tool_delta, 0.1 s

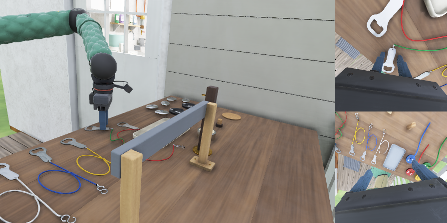R -272 -4 282, 0 100 0, 13 0 -99, 110. L -202 327 728, 0 100 1, 11 1 -99, 35. Camera 348, 3 33 94, 100 -9 0

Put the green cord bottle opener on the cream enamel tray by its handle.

R500500500500500500500 L500500509500500500500
